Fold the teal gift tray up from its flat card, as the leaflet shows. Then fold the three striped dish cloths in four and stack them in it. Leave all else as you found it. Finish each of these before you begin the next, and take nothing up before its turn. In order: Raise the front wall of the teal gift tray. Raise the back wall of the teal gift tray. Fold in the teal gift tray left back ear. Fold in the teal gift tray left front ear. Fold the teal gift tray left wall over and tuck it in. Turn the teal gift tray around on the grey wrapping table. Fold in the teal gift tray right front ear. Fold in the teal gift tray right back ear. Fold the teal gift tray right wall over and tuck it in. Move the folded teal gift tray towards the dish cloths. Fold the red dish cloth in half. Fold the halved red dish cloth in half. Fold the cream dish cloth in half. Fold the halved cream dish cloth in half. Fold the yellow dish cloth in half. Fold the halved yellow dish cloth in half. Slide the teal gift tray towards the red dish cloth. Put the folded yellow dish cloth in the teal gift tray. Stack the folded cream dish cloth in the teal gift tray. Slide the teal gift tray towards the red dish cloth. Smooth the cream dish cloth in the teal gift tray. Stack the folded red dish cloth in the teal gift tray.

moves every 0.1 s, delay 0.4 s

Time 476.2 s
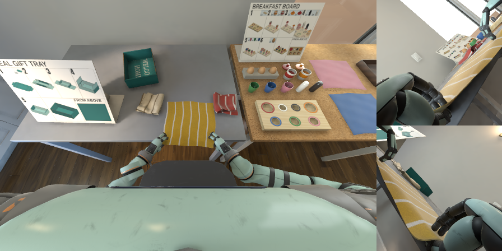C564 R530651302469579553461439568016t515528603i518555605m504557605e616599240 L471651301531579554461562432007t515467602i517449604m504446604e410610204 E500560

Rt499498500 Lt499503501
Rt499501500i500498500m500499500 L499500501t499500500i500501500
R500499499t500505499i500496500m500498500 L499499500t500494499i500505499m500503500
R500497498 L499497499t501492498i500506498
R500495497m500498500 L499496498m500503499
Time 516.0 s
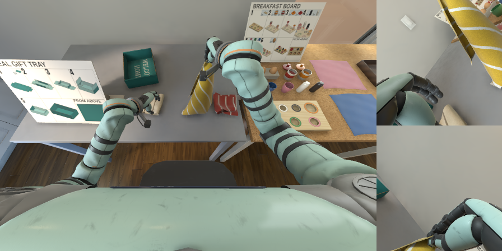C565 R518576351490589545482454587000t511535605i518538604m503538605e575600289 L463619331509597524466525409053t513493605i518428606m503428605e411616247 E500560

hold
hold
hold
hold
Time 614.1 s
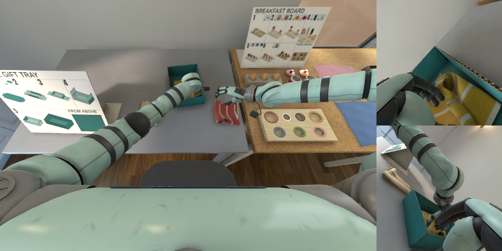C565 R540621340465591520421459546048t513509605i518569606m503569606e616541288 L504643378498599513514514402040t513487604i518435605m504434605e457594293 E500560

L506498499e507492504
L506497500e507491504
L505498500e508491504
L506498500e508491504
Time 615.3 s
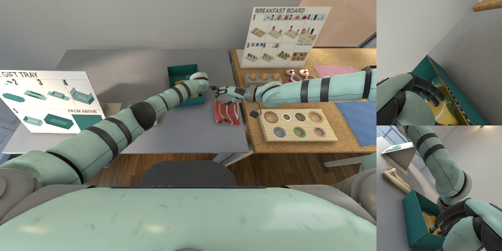C565 R540621340464591520421459546048t513509605i518569606m503569606e616541288 L511643379498599514514514402040t513487604i518435605m504434605e463586298 E500560

L493478496502502501500e483501504
L490472494502503501500
L490470493502504500500
L488470492502506500500t500497500i500503500m500503500
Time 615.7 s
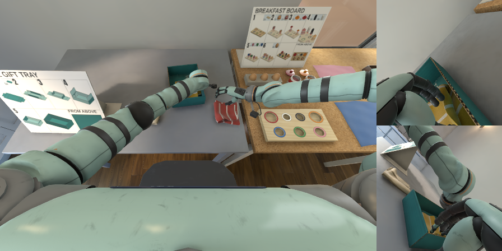C565 R540621340464591520421459546048t513509605i518569606m503569606e616541288 L511639379499599514514514402040t513487604i518435605m504434605e460586299 E500560

L480479487501509500500t500496500m500501500
L472487482501512500500t501485498i500509499m500505499
L468491480502514499500t500500501i500501500m500501500e450508491
L468492479502515499500t501490498i500507499m500505499e449503490
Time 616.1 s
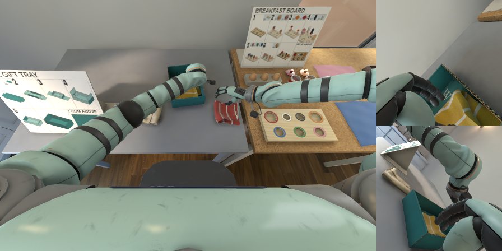C565 R540621340464591520421459546048t513509605i518569606m503569606e616541288 L507627377499598517508517402040t513487604i518435605m504434605e448589300 E500560

L468492478501515500500t500505501i500497501m500500501e451499488
L468492478501514500500e453496487
L469491479501514499500
L469491479501515499500i500499500
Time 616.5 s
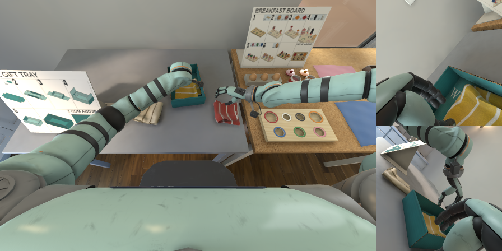C565 R540621340464591520421459546048t513509605i518569606m503569606e616541288 L497622370502598520492520402026t513479604i518441605m504438605e432592297 E500560

L468491479501515500500
L470492481501514500500
L481494488501509499500
hold
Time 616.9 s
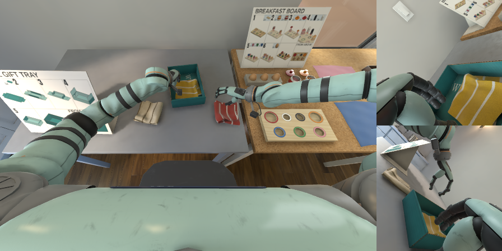C565 R540621340464591520421459546048t513509605i518569606m503569606e616541288 L484619361507597521471523407031t513482604i518439606m504438606e411591291 E500560

hold
hold
L500499499
hold
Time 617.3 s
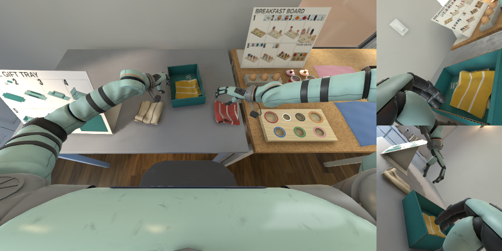C565 R540621340465591520421459546048t513509605i518569606m503569606e617541288 L473616354512597522454525415032t513483605i518439606m504438606e395586284 E500560

hold
L500499499
hold
hold
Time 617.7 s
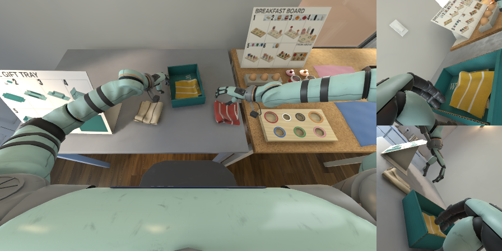C565 R540621340465591520421459546048t513509605i518569606m503569606e616541288 L473616354512597522454525415032t513483605i518439606m504438606e395585283 E500560

hold
L498500496497505503500
L497502493495511506500
L497502493494512507500
L498502493493512507500
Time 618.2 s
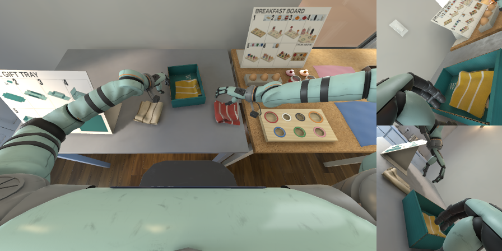C565 R540621340465591520421459546048t513509605i518569606m503569606e616541288 L473616354512597522454525415032t513483605i518439606m504438606e395586283 E500560

L498502493493513507500
L498502493494513507500
L498501493494513507500
L498501493494512507500
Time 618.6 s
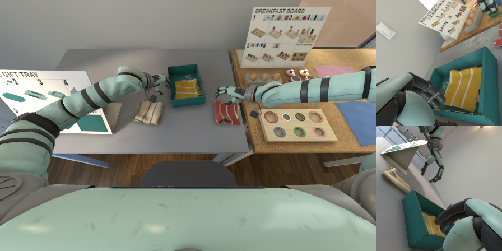C565 R540621340465591520421459546048t513509605i518569606m503569606e617541288 L472617352507599514442516420032t513483605i518439606m504438606e394580286 E500560

L498502492494512507500
L498502492493513507500
L498502493493513507500
L498502493494512507500
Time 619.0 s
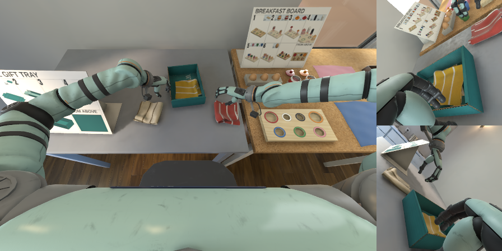C565 R540621340465591520421459546048t513509605i518569606m503569606e616541288 L471619348497600503425500434032t513483605i518439606m504438606e394573291 E500560

L498503492494512507500
L498503492494512507500
L498504494496512508500
L498506495498512509500
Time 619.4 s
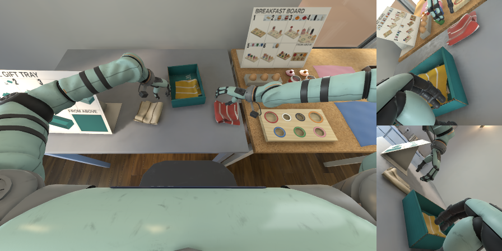C565 R540621340465591520421459546048t513509605i518569606m503569606e617541288 L470620345487599496415487449032t513483605i518439606m504438606e396570294 E500560

L497508495498512510500
L497508495498512510500
L497508496499512510500
L498508495499512510500
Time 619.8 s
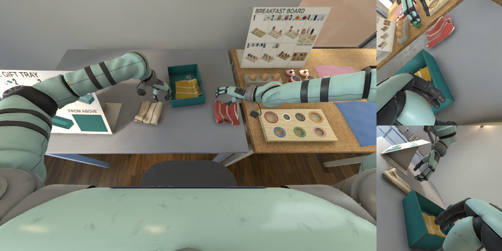C565 R540621340465591520421459546048t513509605i518569606m503569606e616541288 L468623342473596492409472469032t513483605i518439606m504438606e400568298 E500560

L497507495499511510500
L497508495499512510500
L497508495499512510500
L497508495499511510500
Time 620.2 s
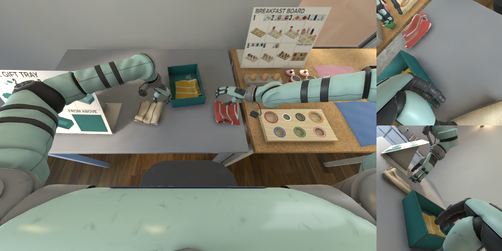C565 R540621340465591520421459546048t513509605i518569606m503569606e616541288 L467627341459591496410459485032t513483605i518439606m504438606e404568300 E500560

L498510496499509508500
L500512497500506506500
L500513499501504505500
L500512498501504504500
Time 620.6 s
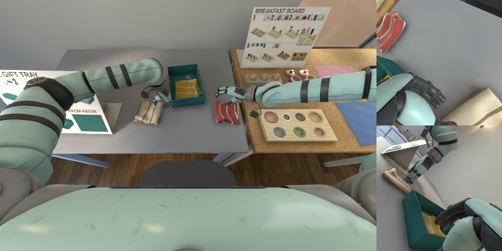C565 R540621340465591520421459546048t513509605i518569606m503569606e616541288 L465631339446584503416445502032t513483605i518439606m504438606e409568303 E500560

L499506498
L499501499
hold
hold
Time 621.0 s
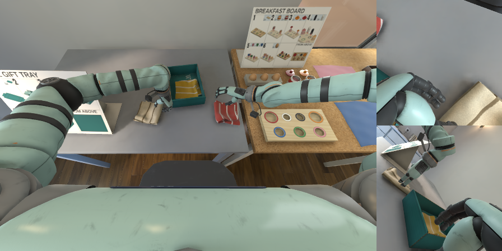C565 R540621340465591520421459546048t513509605i518569606m503569606e616541288 L465636339437578509423437511032t513483605i518439606m504438606e413570304 E500560

L498504499500500496500
L496509500499500491500
L495511500498500489500
L495511500499501490500
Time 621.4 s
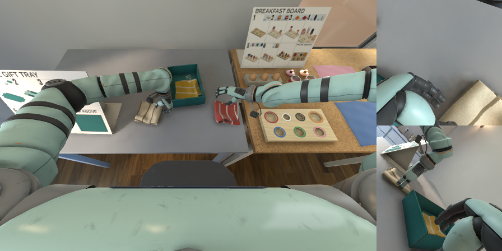C565 R540621340465591520421459546048t513509605i518569606m503569606e616541288 L464638339436576510424436512032t513483605i518439606m504438606e414571304 E500560

L495507500500500494500
L496503499500500498500
L497502499
L497501499t500497500i500502500m500503500
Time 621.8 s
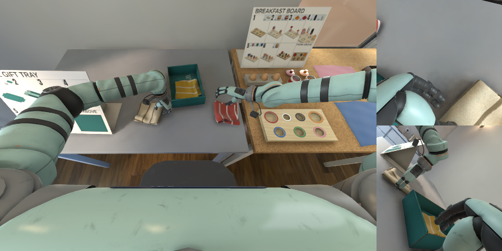C565 R540621340465591520421459546048t513509605i518569606m503569606e616541288 L463643339446584509417446513032t513483605i518439606m504438606e411574301 E500560

L498500499t500494499i500504499m500503499
L499500499t500498500i500503500
L500500499t500496499i500503499m500502499
Lt501488497i500508498m500505499
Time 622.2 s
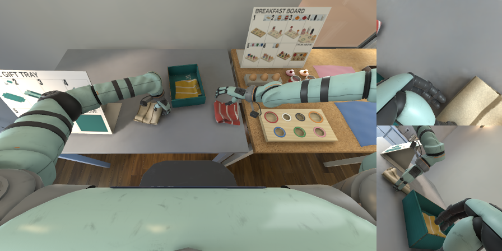C565 R540621340465591520421459546048t513509605i518569606m503569606e616541288 L462645339449586509415449514032t513483605i518439606m504438606e409576299 E500560

L500500499t500497500i500503500m500504500
Lt500493499i500504500m500502500
L501499499t501484495i499511497m500505499
L501499499t503472487i499519492m500510496
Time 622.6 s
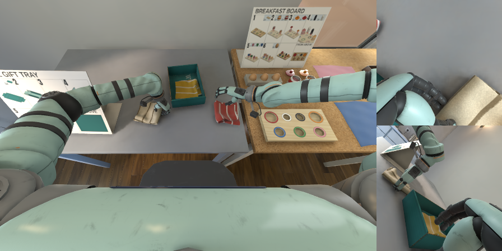C565 R540621340465591520421459546048t513509605i518569606m503569606e616541288 L462646339449586509415449514024t513479604i518443605m504442605e409577299 E500560

L500500499i499517492m500510496
Lt502484492i500513495m500508498
L500500499i500514494
Lt500511507i502497503m500497504
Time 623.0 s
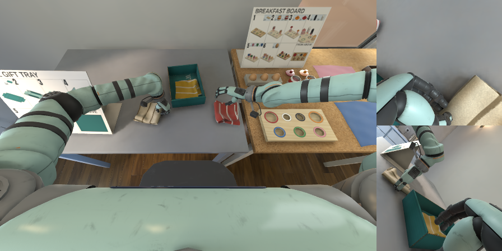C565 R540621340465591520421459546048t513509605i518569606m503569606e616541288 L462646339449586509415449514003t514465601i517453603m504447604e409577299 E500560

Lt500508504i500498501m500496502
Lt502494498i501508497m500502500
Lt500504502i501499501m500498501
Lt501495499i500503499m500502500
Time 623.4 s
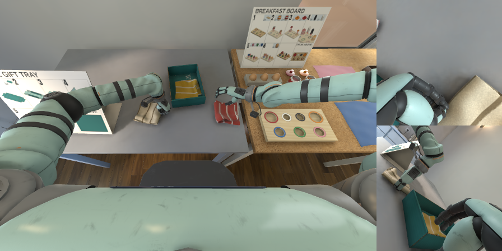C565 R540621340465591520421459546048t513509605i518569606m503569606e616541288 L462647339449586509415449514000t512458599i516454603m503455602e409577299 E500560

Lt502487495i500509497m500503499
Li499510496m500505498
Lt500508502i500498501m500498501
hold
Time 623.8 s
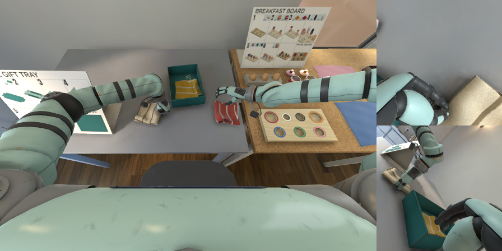C565 R540621340465591520421459546048t513509605i518569606m503569606e616541288 L462647339449586509415449514000t512464603i517453605m503453604e409577299 E500560

L500499499500500501500t501512503i501495501m500494502
L500499499500500503500t500506502i500497501m500498501
L500498499501500504500t500507500i500494500m500494500
L499497499501500504500t500503500i500496500m500498500
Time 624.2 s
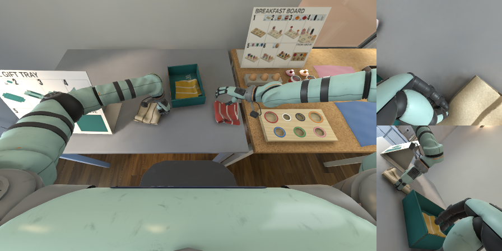C565 R540621340465591520421459546048t513509605i518569606m503569606e616541288 L462647339449586509415449514000t512463603i517454605m503454604e409577299 E500560

L498497499501500504500t500505500i500495500m500495500
L498497499501500504500t500503500
L498497499500500504500t500505500i500495500m500495500
L498497499500500504500
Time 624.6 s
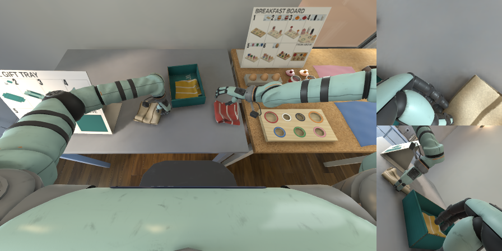C565 R540621340465591520421459546048t513509605i518569606m503569606e616541288 L462647339446583509418445513011t513472605i518449605m503449605e410577300 E500560

L498497499501500504500t500505500i500496500m500496500
L498496500501500504500t500506500i500494500m500494500
L498496500501500504500
L498496499501500504500
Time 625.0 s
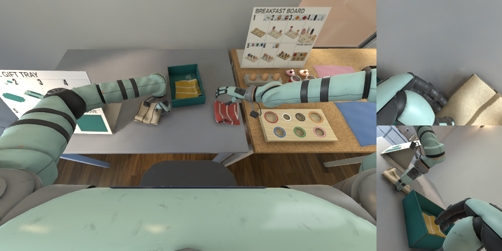C565 R540621340465591520421459546048t513509605i518569606m503569606e616541288 L461646339440579510422439513022t512478605i518443605m503443605e412575301 E500560

L498497499500500503500
L498499499
L497499499
L495499500
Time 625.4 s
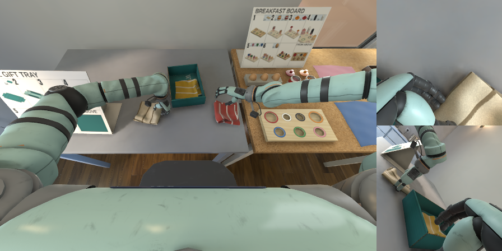C565 R540621340465591520421459546048t513509605i518569606m503569606e616541288 L461645339436576511425435512032t512483605i518438605m503438605e413574302 E500560

L494499500
L493499500
L493499500
L494499500
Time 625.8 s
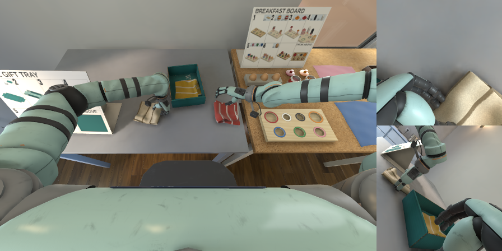C565 R540621340465591520421459546048t513509605i518569606m503569606e616541288 L459645340434575511427433512033t512483605i518437605m503437605e413574303 E500560

L495499499
hold
hold
L499499500500500499500
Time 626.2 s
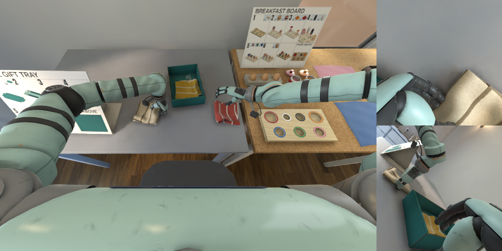C565 R540621340465591520421459546048t513509605i518569606m503569606e616541288 L457645340434575511426433512033t512483605i518437605m503437605e412574302 E500560

L498499500500499494500
L496499500499499489500
L496499500498500486500
L496500500498500486500
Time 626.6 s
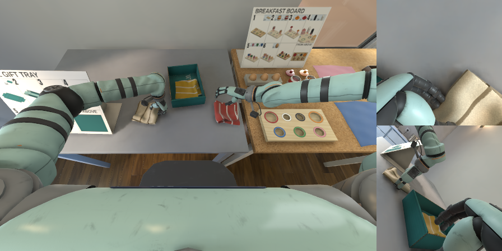C565 R540621340465591520421459546048t513509605i518569606m503569606e616541288 L456645340434575511426434512033t512483605i518437605m503438605e411574302 E500560

L495500500498500486500
L496500500498500485500
L496500500498500485500
L496501499498500486500
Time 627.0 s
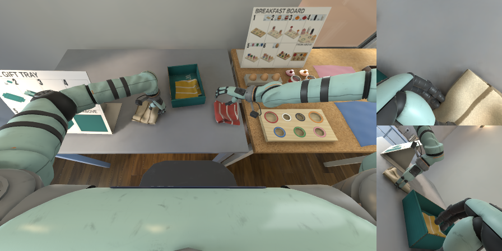C565 R540621340465591520421459546048t513509605i518569606m503569606e617541288 L455645340450586508415449513033t512483605i518437605m503437605e405575297 E500560

L496501499498500486500
L497501499497500485500
L497502500497500485500
L497502500498500487500
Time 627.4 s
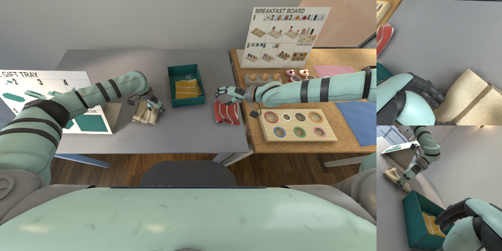C565 R540621340465591520421459546048t513509605i518569606m503569606e616541288 L454646341468595505406468515033t512483605i518437605m503437605e400578293 E500560

L498501499499500492500
hold
L500499499
hold
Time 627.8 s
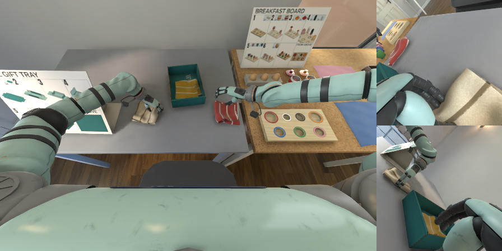C565 R540621340465591520421459546048t513509605i518569606m503569606e617541288 L454647341490599501402490515033t512483605i518437605m503438605e397582289 E500560

Lt501501500
L500501499500500499500
L500502499500500498500
hold
hold
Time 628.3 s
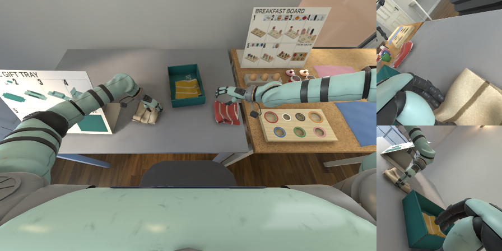C565 R540621340465591520421459546048t513509605i518569606m503569606e616541288 L454648341495600501401494516033t512484605i518437605m503438605e397583287 E500560

Lm500498501
L499502499
hold
Lt500498500i500502500m500500501
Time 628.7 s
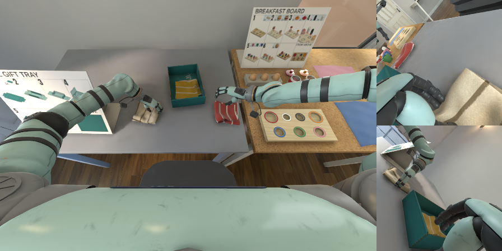C565 R540621340465591520421459546048t513509605i518569606m503569606e616541288 L454648341496600501401496516034t513484604i518437605m504438605e397584287 E500560

Lt500490498i500506499m500502500
L498502499t501479495i500513498m500506499
L497502499t503468489i499519494m500510497
L497501499t503472489i499519494m500511497
L497501499t502480491i499515494m500510497
L496502499t502484493m500509498
Lt501484493i500515495m500508498
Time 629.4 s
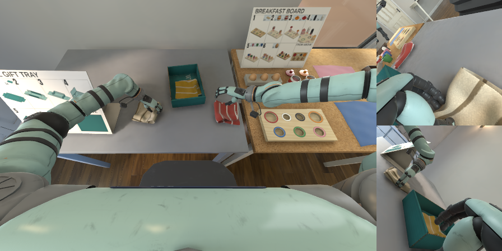C565 R540621340465591520421459546048t513509605i518569606m503569606e616541288 L454648341496600501401496516017t513473602i518445604m504442604e397584287 E500560

L496502499i501516494m500507498
L496502500t502484492i501517494m500508498
L496502500t502483491i501518493m501509497
L496502499t502482491i500519493
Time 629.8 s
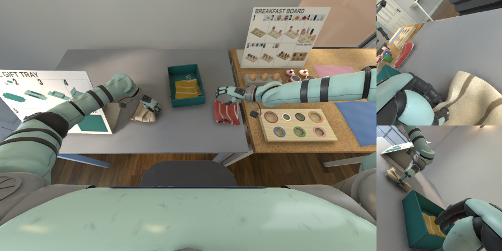C565 R540621340464591520421459546048t513509605i518569606m503569606e616541288 L453648341497600501401496516001t514462600i516449603m503449603e397584287 E500560

Li499519492m500509496
L496502499t501480490m500510496
Lt501479489
L496502499m501511495
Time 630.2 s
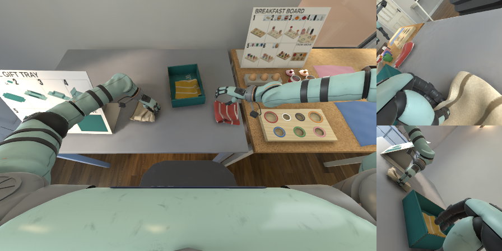C565 R540621340465591520421459546048t513509605i518569606m503569606e616541288 L452648342497600501401497515000t515462600i519449604m504450604e397584287 E500560

Li494518492m500512495
hold
hold
Lt505479489i501520491
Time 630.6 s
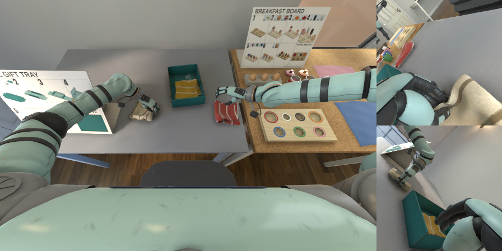C565 R540621340464591520421459546048t513509605i518569606m503569606e616541288 L451648342497600501401497515000t515462601i523451604m504449605e396584287 E500560

Li503520491
hold
Lt505478488m501513494
hold
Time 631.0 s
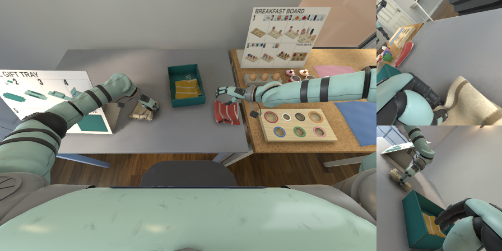C565 R540621340465591520421459546048t513509605i518569606m503569606e616541288 L451648342496600501401496515000t511462601i515451604m503449605e396583287 E500560

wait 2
L502495498
L504492497500501501500
L505490497
L506486497500500501500
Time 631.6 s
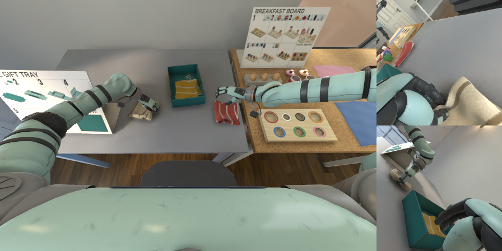C565 R540621340465591520421459546048t513509605i518569606m503569606e616541288 L451648342496600501401496515000t512462601i519452605m504449605e396583287 E500560

L507482496
L507479496500499499500
L507477496
L507477496499498499500
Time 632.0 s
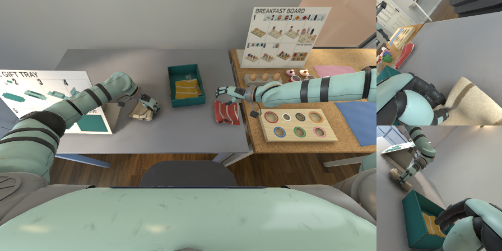C565 R540621340465591520421459546048t513509605i518569606m503569606e617541288 L453646341495600501401495516000t512462601i519452605m504449605e396582287 E500560

L508477496
L508477495500498499500
L511474494500496498500
L515472493500495497500
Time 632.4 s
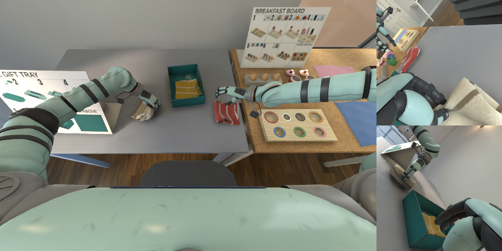C565 R540621340465591520421459546048t513509605i518569606m503569606e617541288 L455637340496600501401495515000t512462601i519452605m504449605e394578287 E500560

L517471492500494497500
L517471492499493497500
L517471492499493496500
L516473493500494496500
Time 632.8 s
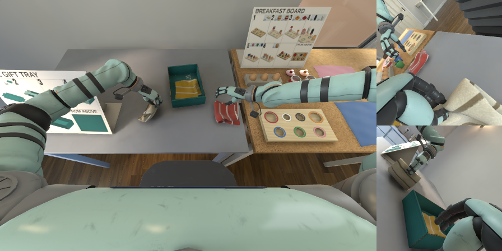C565 R540621340465591520421459546048t513509605i518569606m503569606e617541288 L461625337498600500400498510000t512462601i519452605m505449605e391573288 E500560

L509483495500496498500
hold
L500499499
hold
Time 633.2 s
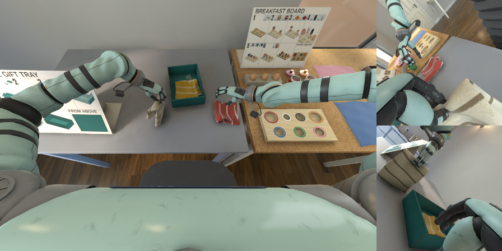C565 R540621340465591520421459546048t513509605i518569606m503569606e616541288 L468613334502600500400502499000t512462601i519452605m505449606e389568289 E500560

hold
hold
hold
hold
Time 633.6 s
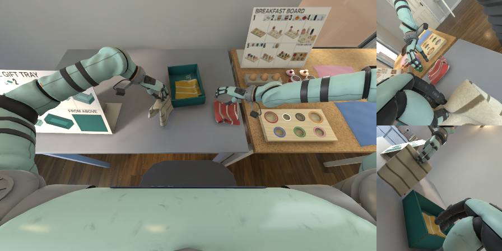C565 R540621340465591520421459546048t513509605i518569606m503569606e617541288 L470610334503600500400503497000t512462601i519452605m505449606e389567289 E500560

hold
hold
hold
L500498499
